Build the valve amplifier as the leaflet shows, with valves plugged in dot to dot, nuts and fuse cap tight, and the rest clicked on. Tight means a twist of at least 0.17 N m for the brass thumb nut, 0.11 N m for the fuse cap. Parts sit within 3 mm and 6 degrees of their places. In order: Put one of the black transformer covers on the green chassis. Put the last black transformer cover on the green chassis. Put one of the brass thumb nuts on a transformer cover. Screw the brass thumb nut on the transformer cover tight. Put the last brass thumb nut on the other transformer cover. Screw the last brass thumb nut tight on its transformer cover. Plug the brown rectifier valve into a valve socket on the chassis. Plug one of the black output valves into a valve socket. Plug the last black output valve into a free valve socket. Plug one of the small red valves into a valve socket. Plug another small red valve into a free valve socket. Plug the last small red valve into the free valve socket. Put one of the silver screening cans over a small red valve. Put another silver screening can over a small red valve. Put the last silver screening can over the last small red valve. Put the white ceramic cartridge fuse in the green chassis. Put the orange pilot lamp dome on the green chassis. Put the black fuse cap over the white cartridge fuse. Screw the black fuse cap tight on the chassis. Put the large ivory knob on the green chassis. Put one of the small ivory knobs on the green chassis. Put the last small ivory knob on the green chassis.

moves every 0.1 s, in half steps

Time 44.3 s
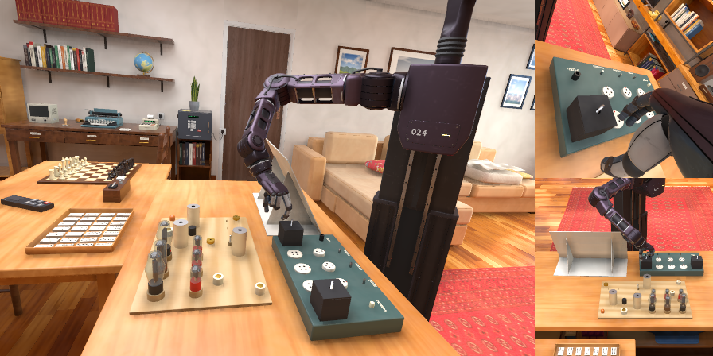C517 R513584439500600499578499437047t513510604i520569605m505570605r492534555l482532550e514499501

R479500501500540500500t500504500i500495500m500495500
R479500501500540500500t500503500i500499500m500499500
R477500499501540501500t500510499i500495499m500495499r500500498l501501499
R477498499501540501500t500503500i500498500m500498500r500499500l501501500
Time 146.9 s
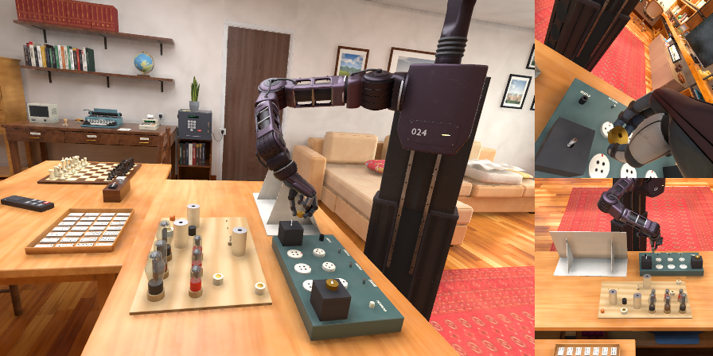C517 R530579432500600499600500498016t512525605i520554605m505553605r492536547l482535543e509503488

R513500529501442501500
R509500527501442501500
R506500524501444501500
R502502523501444501500
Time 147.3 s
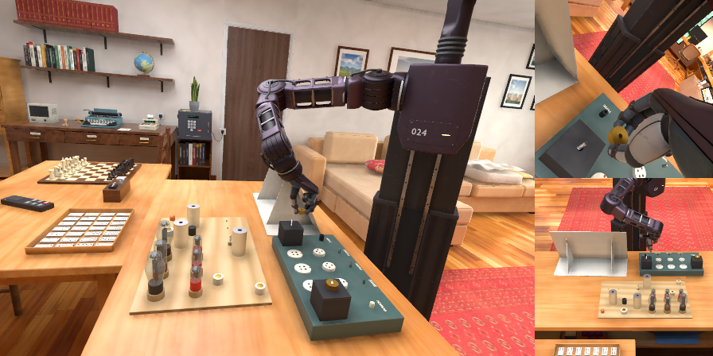C517 R531579437500600499593501537016t512525605i520554605m505553605r492536547l482535543e509504485

R498502521501442501500e494500467
R497502517500442500500e491486456
R493502513500444500500e490472449
R490504510501446501500e492470447
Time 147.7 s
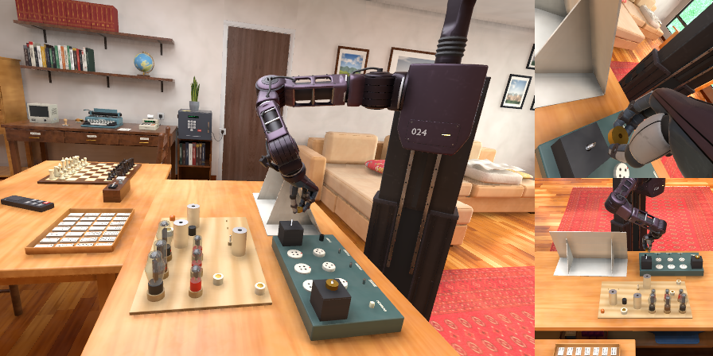C517 R530580440500600499574501567016t512525605i520554605m505553605r492536547l482535543e507502478

R488504508501452501500e494474450
R490502507501460501500e495476460
R494502503500470500500e498486469
R497502500500480500500
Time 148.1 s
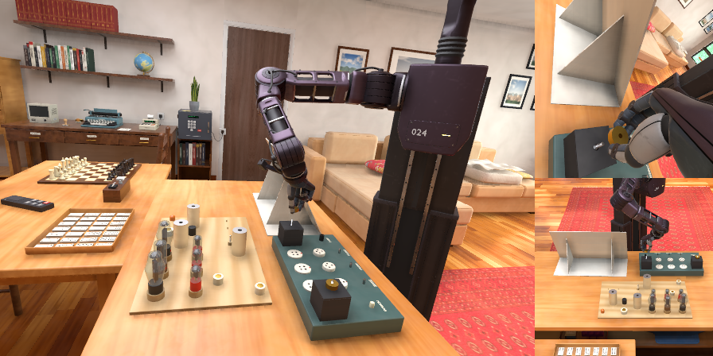C517 R527580440501600499550501586016t512525605i520554605m505553605r492536547l482535543e507497471

R500502500501490501500
hold
hold
hold
R504508502
